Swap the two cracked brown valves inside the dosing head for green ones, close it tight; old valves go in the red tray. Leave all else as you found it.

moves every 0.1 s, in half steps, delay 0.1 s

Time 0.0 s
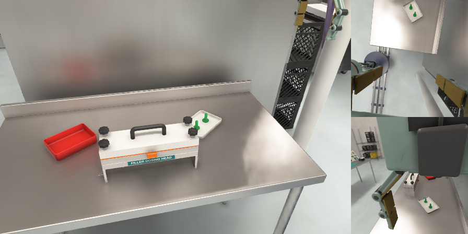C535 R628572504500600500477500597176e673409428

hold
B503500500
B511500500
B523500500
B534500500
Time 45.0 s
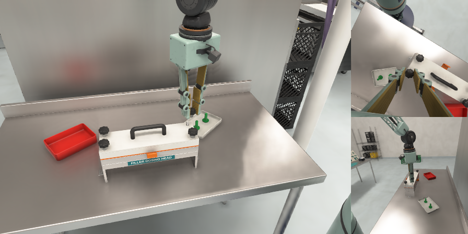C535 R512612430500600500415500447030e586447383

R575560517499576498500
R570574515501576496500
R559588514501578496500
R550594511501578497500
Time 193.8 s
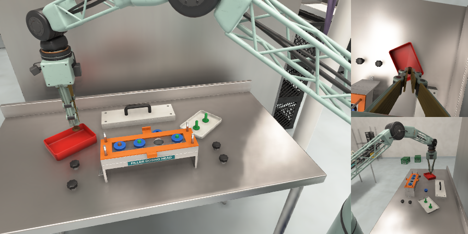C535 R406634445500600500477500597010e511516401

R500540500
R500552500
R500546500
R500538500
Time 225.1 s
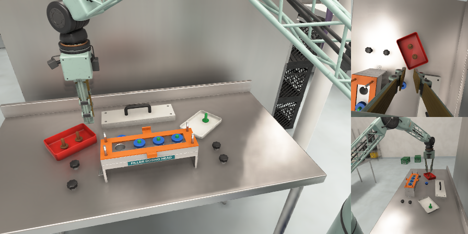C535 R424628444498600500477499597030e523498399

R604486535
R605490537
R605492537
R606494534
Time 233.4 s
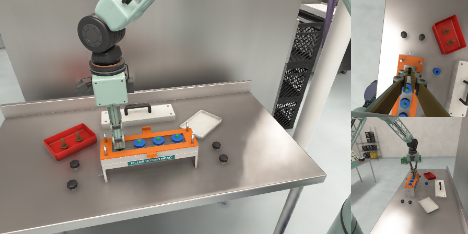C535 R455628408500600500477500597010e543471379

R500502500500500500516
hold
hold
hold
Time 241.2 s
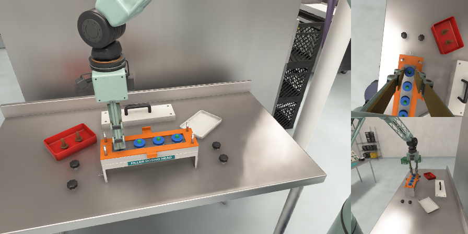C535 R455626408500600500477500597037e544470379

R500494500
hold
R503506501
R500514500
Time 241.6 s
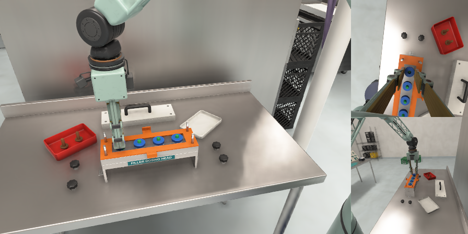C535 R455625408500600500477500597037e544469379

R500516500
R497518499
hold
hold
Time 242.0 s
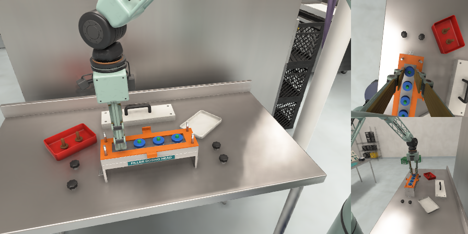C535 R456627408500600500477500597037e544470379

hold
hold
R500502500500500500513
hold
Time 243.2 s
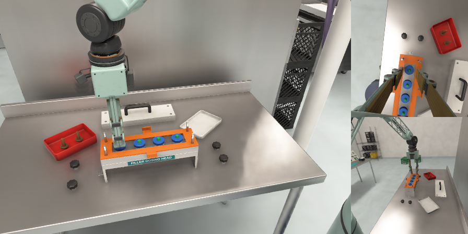C535 R455621409500600500477500597048e546468378

R504458575500500500500
R504472596
R505482604
R504494608
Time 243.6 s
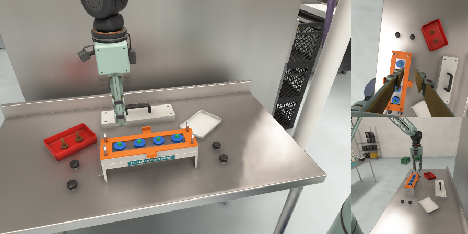C535 R456611423500600500477500597040e550467384

R505500610
R506504608
R504510608
R504516608
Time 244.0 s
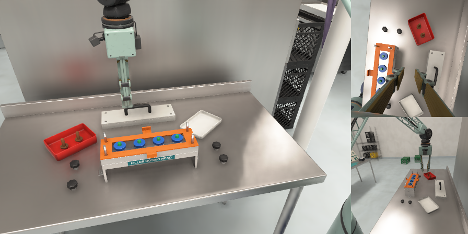C535 R457610446500600499477501597040e549472397

R504522608
R506530606
R506538599
R504548587
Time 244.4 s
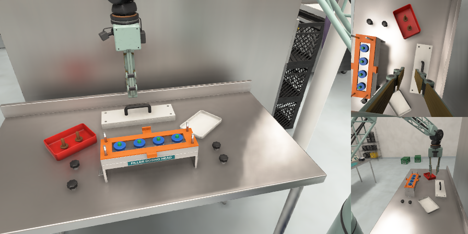C535 R458615468500600499477501597040e546480410

R502554569
R501552542
R501542516
R500522500
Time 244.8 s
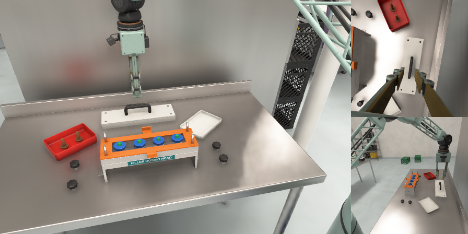C535 R459625483501600498477502597040e543489420

R499508498
hold
hold
hold
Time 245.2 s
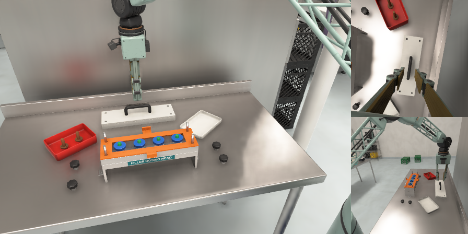C535 R459628484500600500477500597040e543490421

hold
hold
R500514500
R500530500
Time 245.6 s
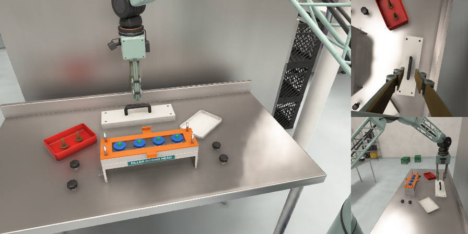C535 R459628484500600500477500597040e543490420

R498548501
R497556499
R499552498
R500540500
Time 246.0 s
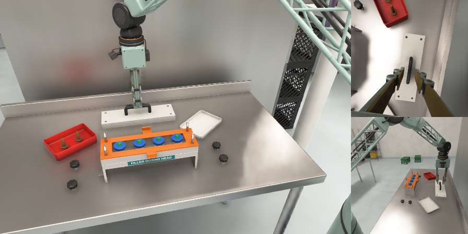C535 R458639484500600500477500597040e540494422

R501526502
R500522500
hold
R500502500
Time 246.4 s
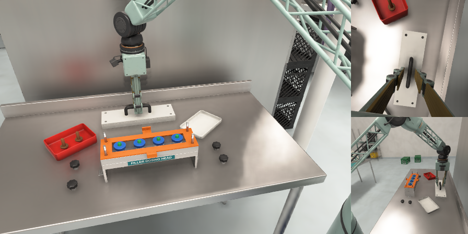C535 R458644484500600500477500597040e538497424

hold
R500500500500500500460
hold
hold
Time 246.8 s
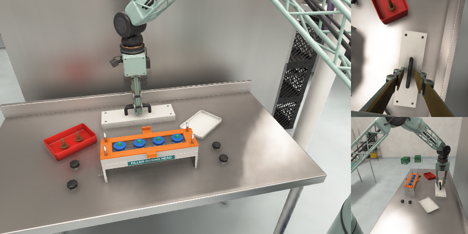C535 R458644484500600500477500597038e538497424

hold
hold
hold
hold
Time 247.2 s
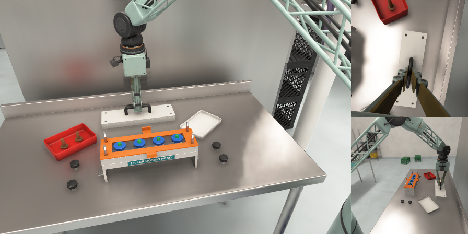C535 R458644484500600500477500597012e538497424

hold
R500478500
R501452496
R506422479
R511406458
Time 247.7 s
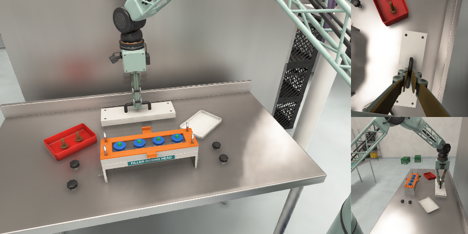C535 R459638483500600500477500597012e539495423

R517406437
R521412424
R522426415
R525432410
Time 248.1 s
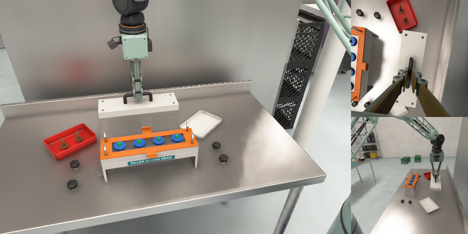C535 R462620469499600501477498597012e547480412

R526440407
R527444403
R526448401
R527452398
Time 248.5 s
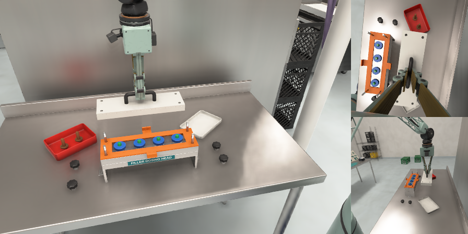C535 R468609449499600502477498597012e556467398

R527460398
R529466396
R527480398
R527492403
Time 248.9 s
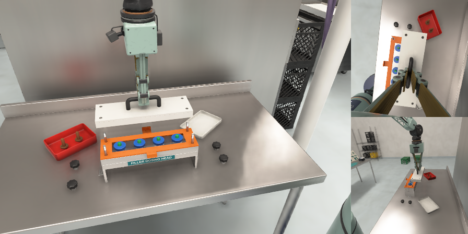C535 R474601427499600502477498597012e565457384

R518512429
R512526454
R504530480
R503522495
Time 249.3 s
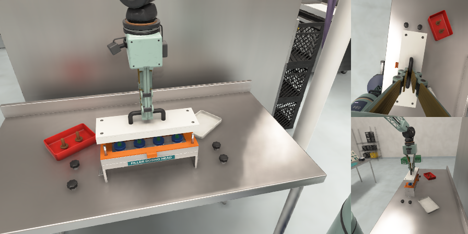C535 R477605413500600501477499597012e568454376

R501510502
hold
hold
hold
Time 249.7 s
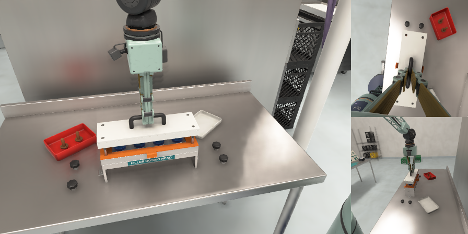C535 R477608414500600500477500597012e566455377

hold
R500500500
R500506500500502500500
R500508500
R502508499
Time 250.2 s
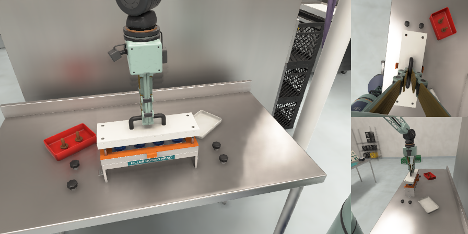C535 R477609413500600500478500597012e566455377

hold
hold
hold
hold
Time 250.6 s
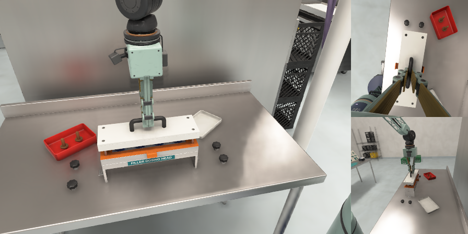C535 R477611413500600500478500597012e565456378

R500506500
R500516500
R500524500
R500522500
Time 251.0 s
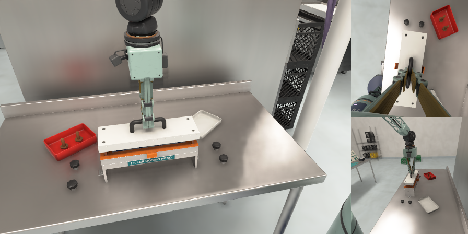C535 R477613413500600500478500597012e564456378

R500522500
R502518499
R502510499
hold
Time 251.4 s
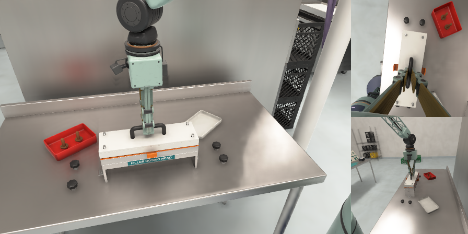C535 R477618413500600500478500598012e562458379

hold
R500504500500500500527
hold
hold
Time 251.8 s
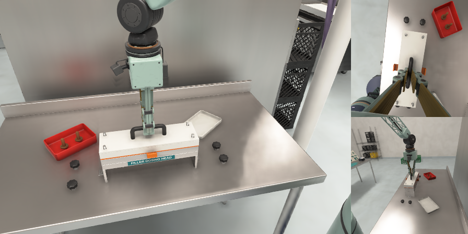C535 R477618413500600500478500597017e561458379

hold
hold
hold
R500496500
R500478500
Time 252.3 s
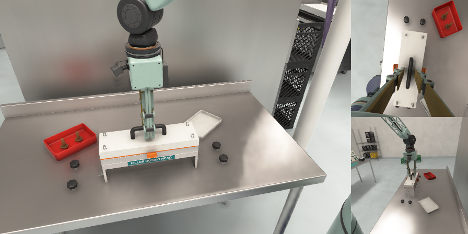C535 R477619413500600500478500598040e561458379

R500456500500498500506
R504440501
R509440503500496500500
R531450511500492500500
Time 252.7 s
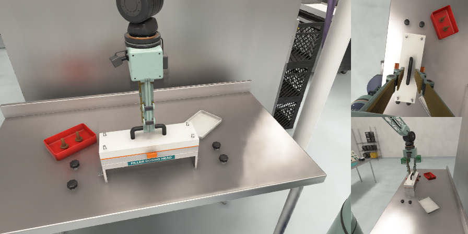C535 R478611413500600500477500597043e566455377

R555466520499490498500
R579486529499486498500
R594504536499484498500
R601520536499480498500
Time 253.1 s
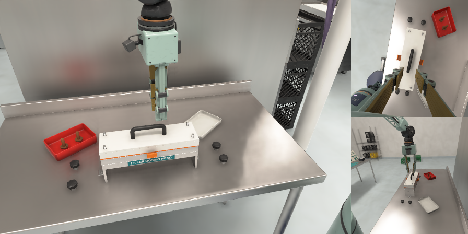C535 R488603417499600500470499595046e576450377

R601530536499478498500
R596538536501478497500
R594546536501478497500
R591554533501478497500
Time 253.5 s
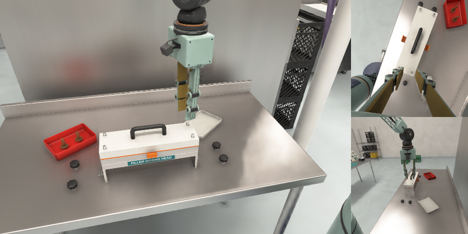C535 R509609425498600499455500589046e587447380

R586564530503482495500
R579572529503486495500
R570580525503488497500
R556586522501490497500
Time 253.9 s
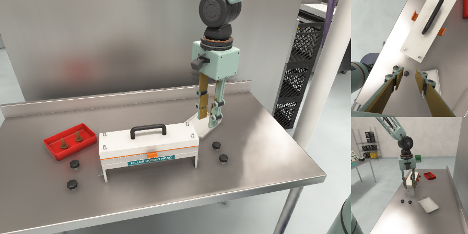C535 R528622432499600499443500582046e589447386

R538584513501492497500
R520570508
R509548501
R502524499
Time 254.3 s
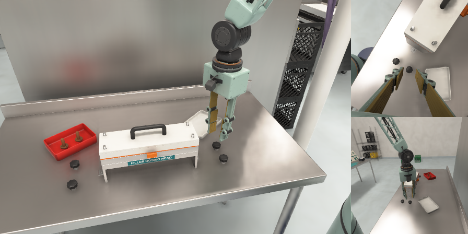C535 R536639435499600499439500579046e583453397

R498508501
hold
hold
hold
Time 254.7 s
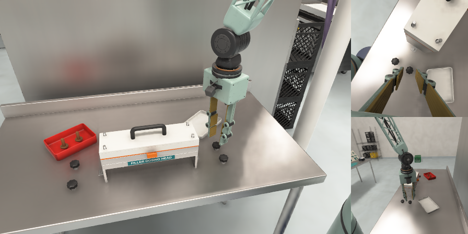C535 R537642435500600500439500579046e580454398

hold
hold
R500514500
R501530502
R501540502
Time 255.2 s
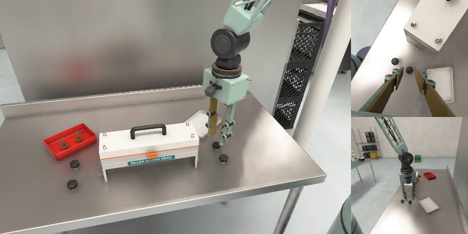C535 R537643435500600500439500579046e580455399

R500538500
R499532498
R500524500
R500512500
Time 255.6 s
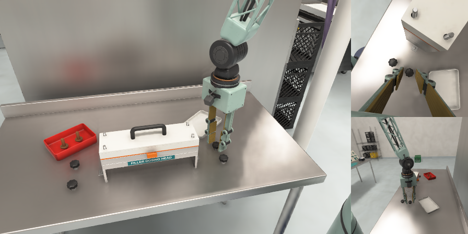C535 R536651435500600500439500579046e574459404

hold
R500500500
R500498500500500500460
R500500500500500500460
R500500500500500500460
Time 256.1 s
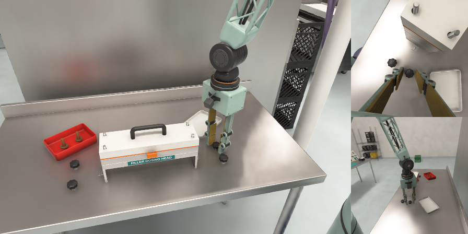C535 R537653435500600500439500579046e573460404

R500500500500500500460
R500500500500500500469
hold
hold
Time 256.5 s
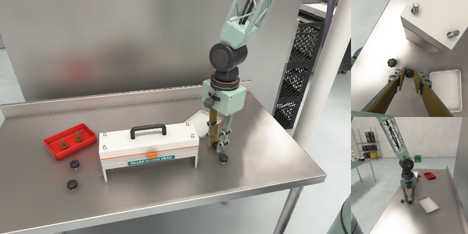C535 R537653435500600500439500579030e573460404

hold
R500480500
R500456500500494500500
R496432499500476500500
R489422497500456500500
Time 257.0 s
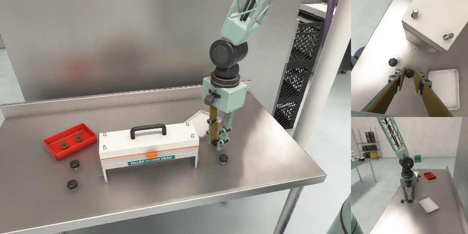C535 R537648435500600500438500578030e576458402

R479416494499440498500
R470416493499430498500
R460422492499426498500
R452428489500424500500
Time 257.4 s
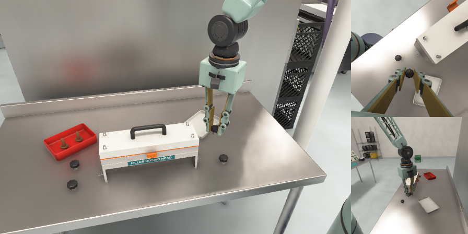C535 R533631434500600501412500547030e586450391

R441434488498424501500
R436442485498424501500
R432454485498424501500
R432468485498424501500
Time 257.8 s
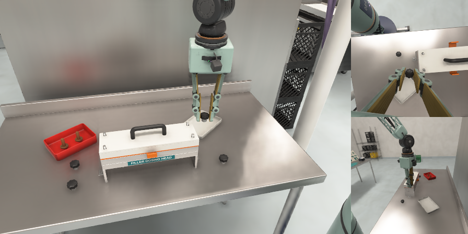C535 R521616432501600501400501493030e588447384

R444492489499434503500
R461512492499448503500
R482522496499470503500
R493522498
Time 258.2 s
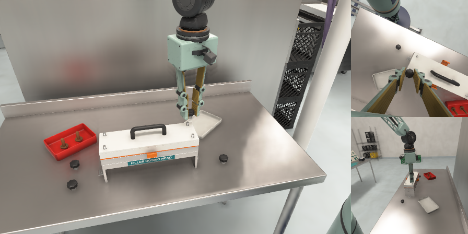C535 R510613429501600500415501447030e583449383

hold
R500504500
hold
hold
